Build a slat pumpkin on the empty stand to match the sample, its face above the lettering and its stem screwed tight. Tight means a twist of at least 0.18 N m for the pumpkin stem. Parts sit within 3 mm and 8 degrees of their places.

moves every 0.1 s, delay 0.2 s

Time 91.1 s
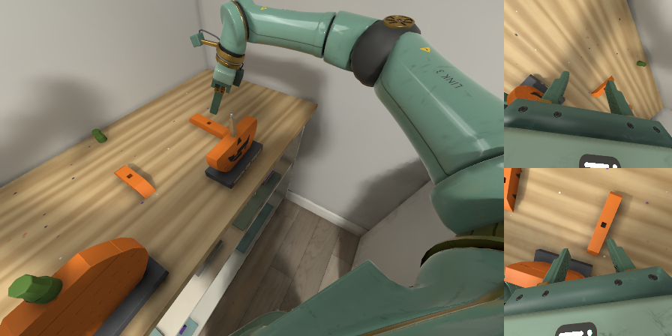C550 R471586380463593503510501599064e550533335 L390552280480594528494471595063e370524203

R493508509501519502500
R494509509501518502500
R495509508500518501500
R496510507500518501500
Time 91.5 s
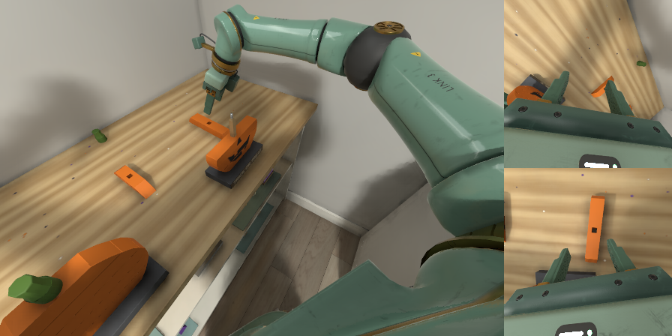C550 R468590384463592514537500593064e548535335 L390552280480594528494471595063e370524203

R497510505501516501500
R500508503501512500500
R500504502501507500500
R500501500
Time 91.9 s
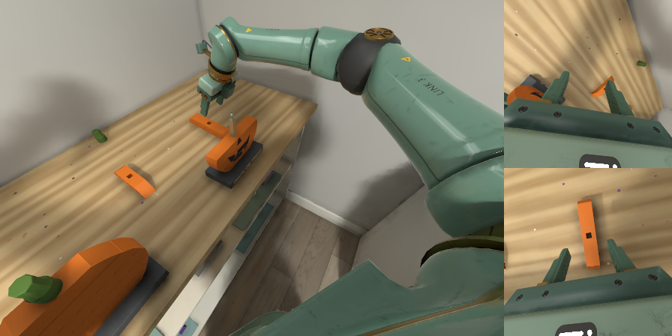C550 R467594386467592522557500582064e546536335 L390552280480594528494471595063e370524203

R500500499500501500500
hold
hold
R501511499
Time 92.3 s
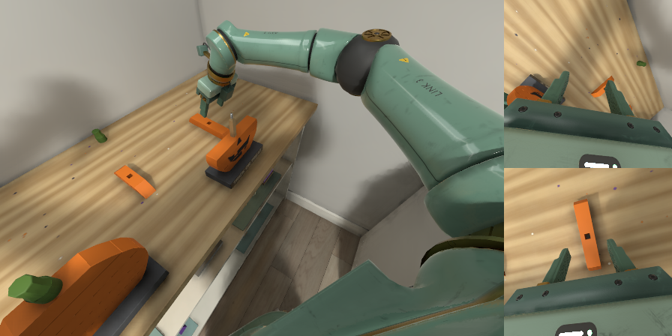C550 R467594386468592524559500581064e546537335 L390552280480594528494471595063e370524203

R501524498500500501500
R501536499
R501539499
R501535499
R500524499
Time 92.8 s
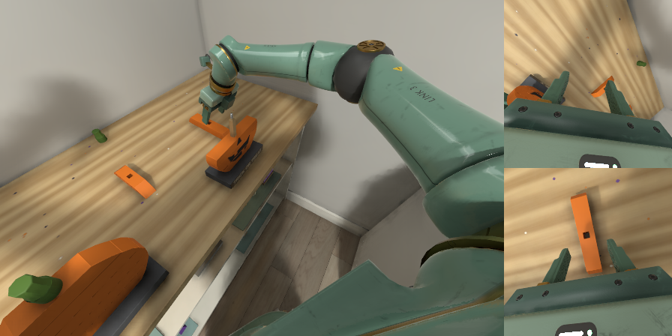C550 R467605386467591523559501581064e545544335 L390552280480594528494471595063e370524203

R500512500
hold
hold
R501499499
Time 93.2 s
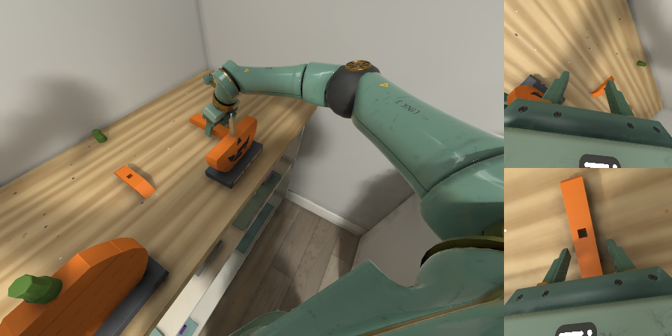C550 R467614386467591523559501581064e544548334 L390552280480594528494471595063e370524203

hold
hold
R500499500500500500460
R500499500500500500460
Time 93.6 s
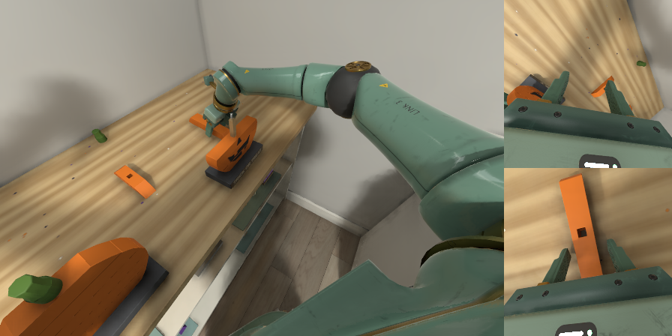C550 R467614386467591524559501581064e545548335 L390552280480594528494471595063e370524203

R500499499500500500460
R501499499501500500490
R500497499501500500490
R498486496500501500490
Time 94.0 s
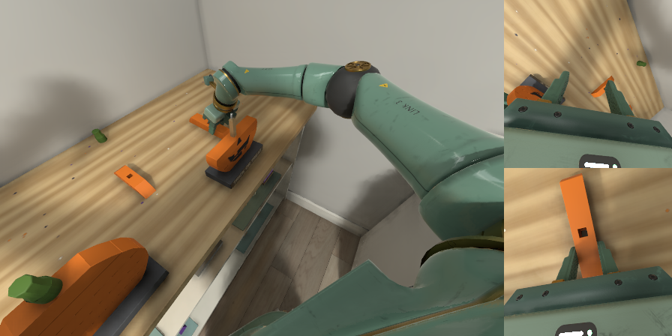C550 R467614386467591524559500581033e545548335 L390552280480594528494471595063e370524203

R496474492500502500500
R494468487500508500500
R493469483500514500500
R493472482499518500500
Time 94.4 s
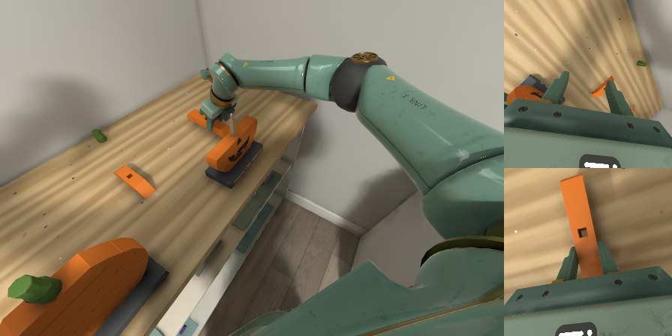C550 R466607384468591525561500579033e546544335 L390552280480594528494471595063e370524203

R495475482499519500500
R496477481500519500500
R497477480500519500500
R498477480500519500500
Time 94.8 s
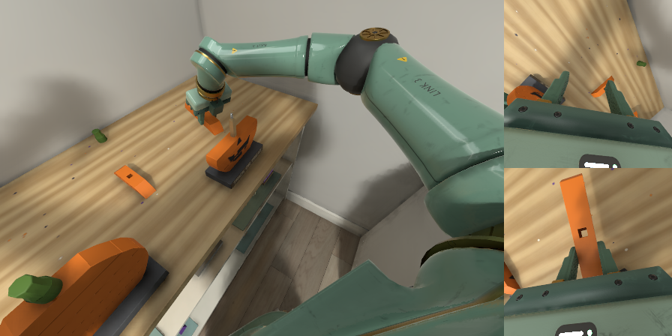C550 R463595376476591533581500558033e545534335 L390552280480594528494471595063e370524203

R500477480500520500500e490478496
R502478479500520500500
R503478478499519500500
R505478479499519500500
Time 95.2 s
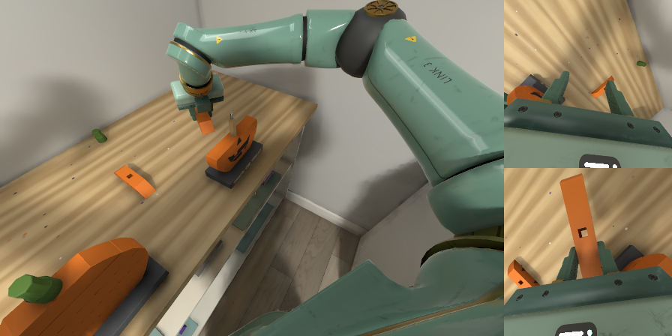C550 R463587369485591539593500536033e542528334 L390552280480594528494471595063e370524203

R507478479499519499500
R510479479500520499500
R513480479500520500500
R515481479499519500500
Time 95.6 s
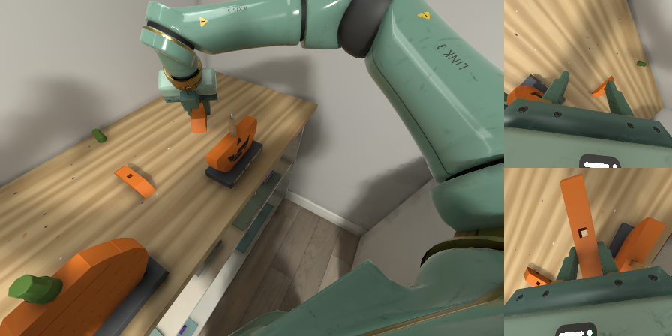C550 R466577359498591541600500505033e539518331 L390552280480594528494471595063e370524203

R517481480499519500500
R519482480499519500500
R521484481499520499500
R523486481499519499500
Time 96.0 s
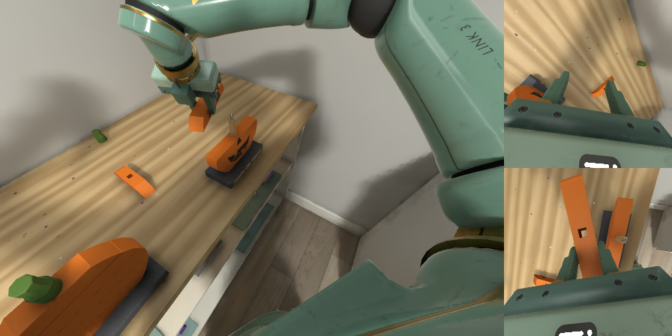C550 R472570352507591541598501480033e540513330 L390552280480594528494471595063e370524203

R523489483500518499500
R519495487500515500500
R513501492499511500500
R507502496
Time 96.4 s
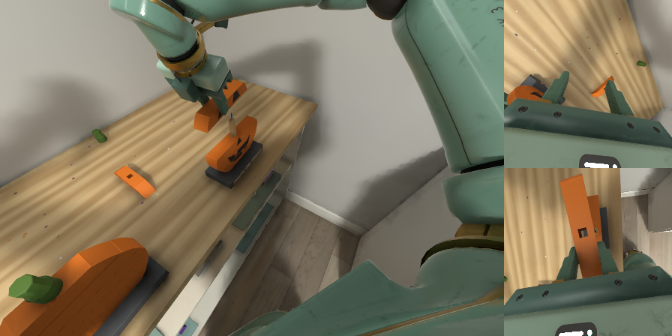C550 R481565344519591537588501453033e543507328 L390552280480594528494471595063e370524203

R503500498500502499500
R501499499
R500499499500500500500
R500500500
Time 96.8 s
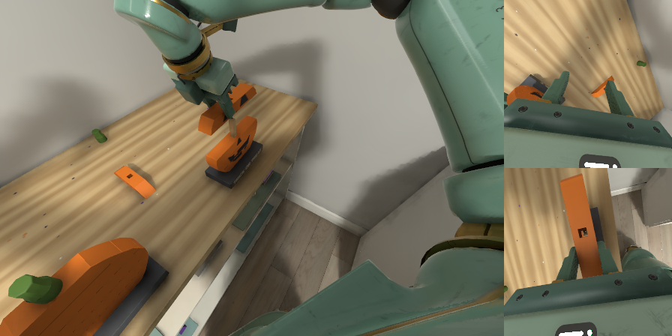C550 R483566343521591535586500449033e544507328 L390552280480594528494471595063e370524203

R501502503
R502505506500501501500
R502507505
R501509503
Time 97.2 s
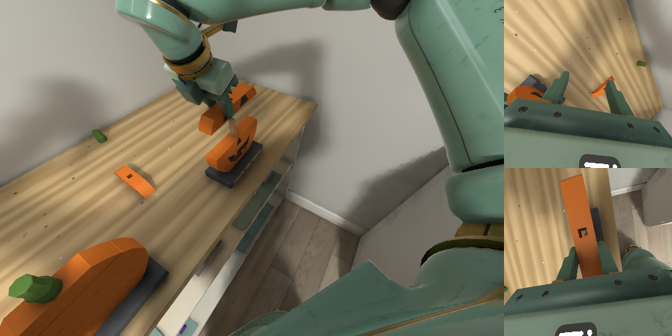C550 R483566344521591535586500449033e544508328 L390552280480594528494471595063e370524203

R500509500
R500508499
hold
R501501500
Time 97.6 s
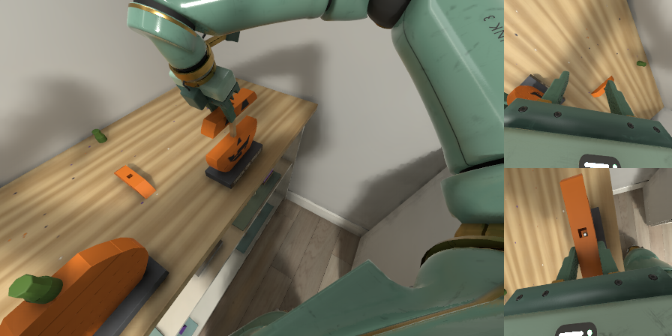C550 R484571345520591535585501448033e544511330 L390552280480594528494471595063e370524203

hold
R500500499
hold
R500504499
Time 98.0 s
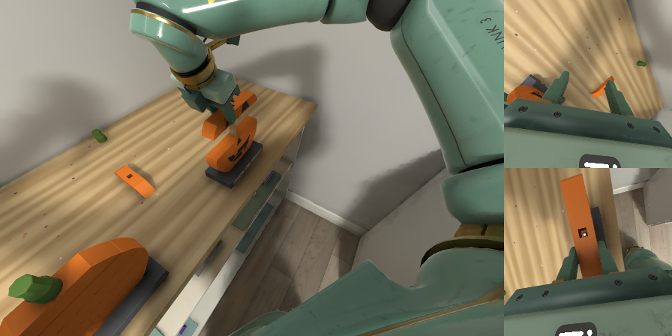C550 R484571345520592535585501448033e544511330 L390552280480594528494471595063e370524203

R500509499500500499500
R500512499
R499514500
R500521500
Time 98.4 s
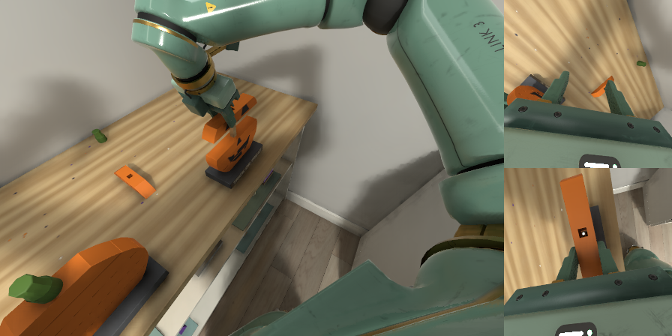C550 R483575345521591535585500448033e543513330 L390552280480594528494471595063e370524203

R501527499
R500527499
R500521500
R500511500
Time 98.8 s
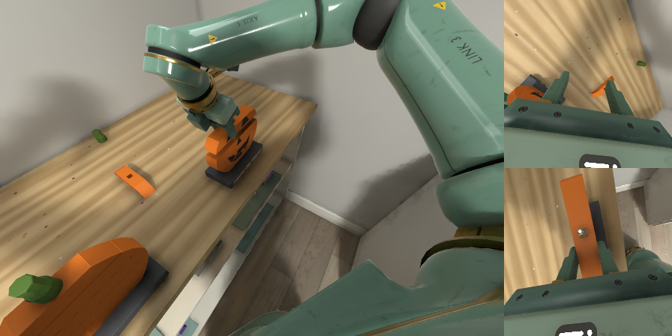C550 R483585345521591535585500448033e542519332 L390552280480594528494471595063e370524203

hold
hold
hold
R500500500500500500500
hold
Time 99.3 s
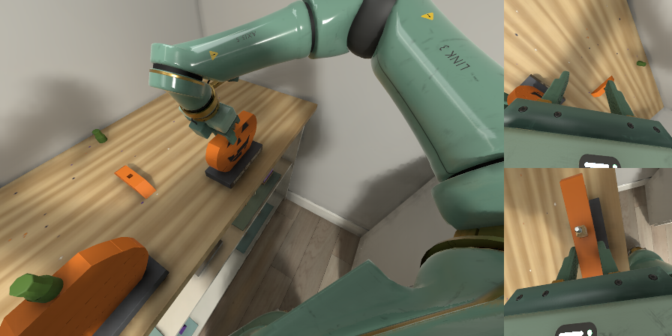C550 R483587345521591535585500448033e542520333 L390552280480594528494471595063e370524203

hold
hold
R500499500
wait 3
R500500500500500500531
hold
hold
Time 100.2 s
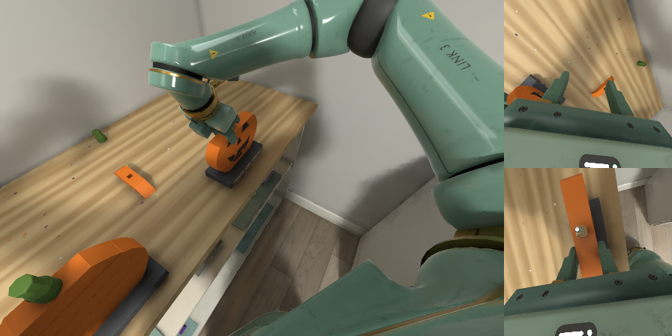C550 R483587345521591535585500448036e542520332 L390552280480594528494471595063e370524203

hold
R500497499
R496488498
R490481496500498500500
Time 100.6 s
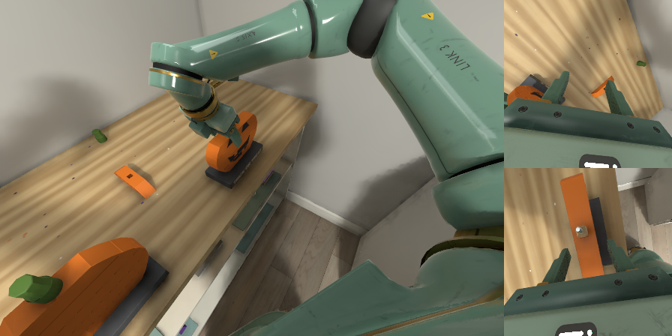C550 R483587345522591535585500448064e542520332 L390552280480594528494471595063e370524203

R479479493500493500500
R470482492500489500500
R468489492500485500500
R471494493500482501500
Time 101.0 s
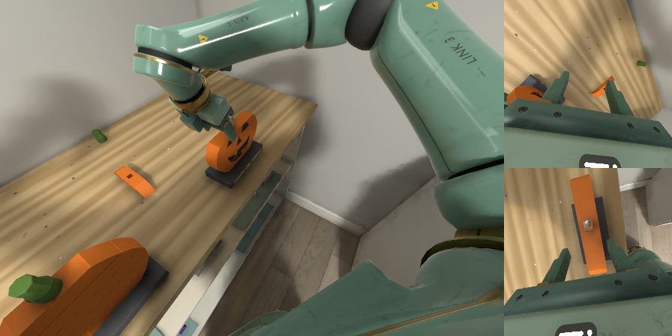C550 R477580343519591536588500453064e536516330 L390552280480594528494471595063e370524203

R473498493500481501500
R474500493500481500500
R473502493500481500500
R473503493500481501500
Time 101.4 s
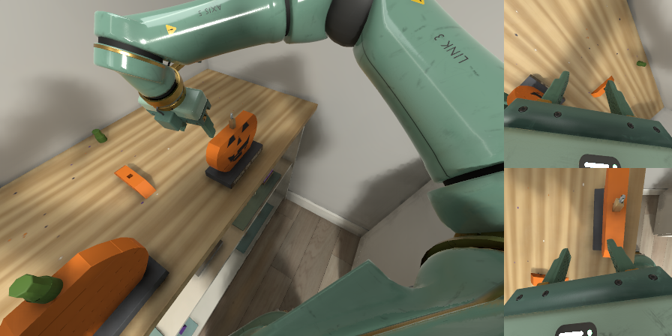C550 R466578341511592539596500474064e531515328 L390552280480594528494471595063e370524203

R474504493500481501500
R474504493500482500500
R473505493500482500500
R473506492500481501500
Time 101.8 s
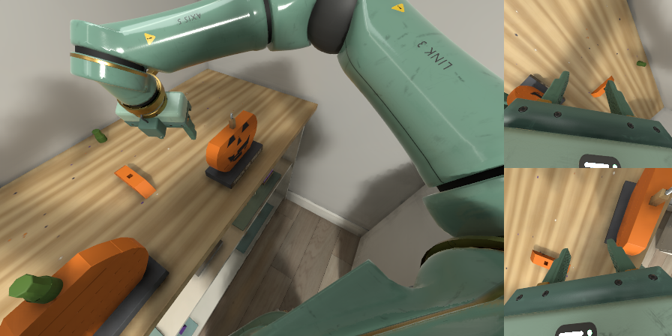C550 R455579338500592540600500501064e526517327 L390552280480594528494471595063e370524203

R474507492500481501500
R475507493500481500500
R475508493500482500500
R475509492500482501500
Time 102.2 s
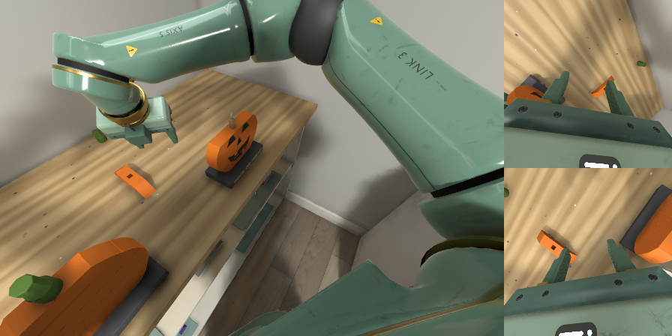C550 R442582335488592538595500531064e519521325 L390552280480594528494471595063e370524203

R475509492500481501500
R476510493500481501500
R477512493501481500500
R478513492500482500500
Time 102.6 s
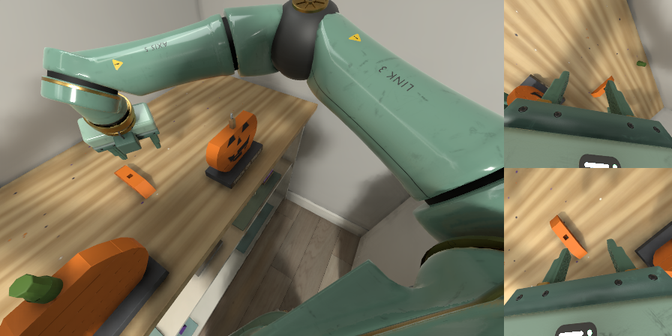C550 R431586332479592533583500555064e514526323 L390552280480594528494471595063e370524203

R479514493500482500500
R482515494500483501500
R488513495500487501500
R494510497500491501500
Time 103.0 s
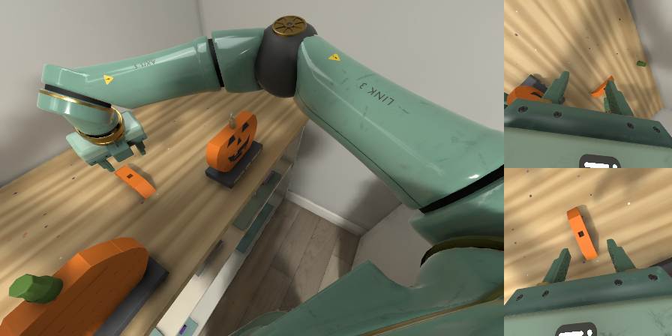C550 R422592329471592526566499575064e510532321 L390552280480594528494471595063e370524203

R498505499500495500500
hold
R500499499
hold
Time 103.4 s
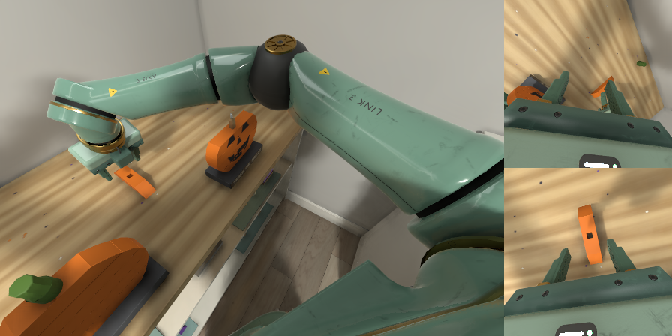C550 R420595328468592522557500582064e509534321 L390552280480594528494471595063e370524203

hold
R501502500
R503511501500500501500
R504522502
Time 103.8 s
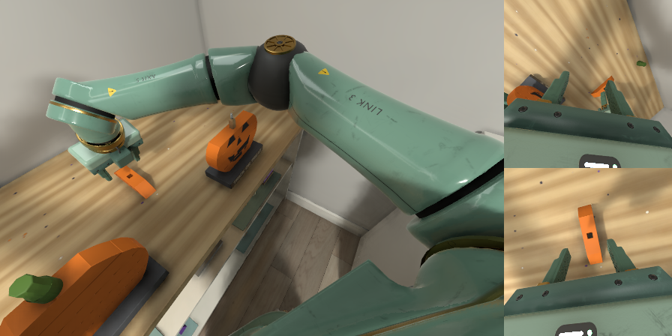C550 R419595328468592522557500582064e509534321 L390552280480594528494471595063e370524203

R504533502
R502538501
R501534500
R501523500
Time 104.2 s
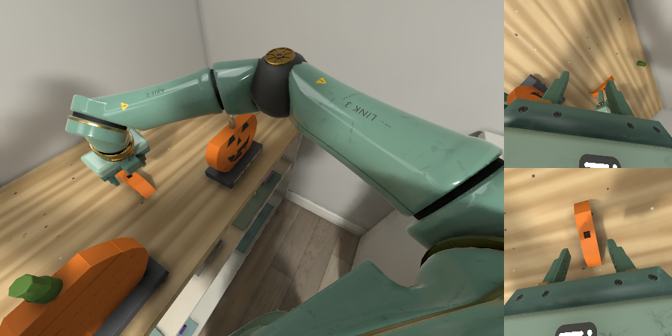C550 R421606328467592522557500582064e510542321 L390552280480594528494471595063e370524203

R501511500
R500503499
R500500499
hold
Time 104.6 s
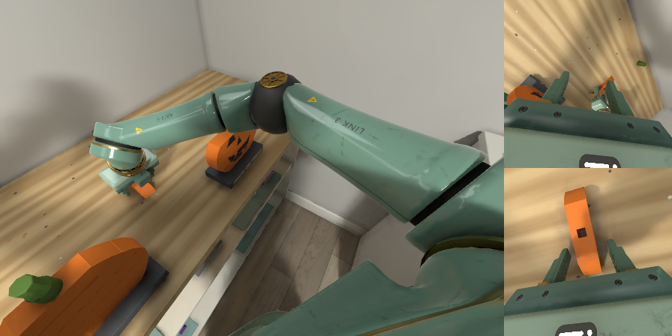C550 R421614328467592522557500582064e509546321 L390552280480594528494471595063e370524203

R501499500501500500460
R501499500501500500460
R500499499500500500460
R500500499500500500467
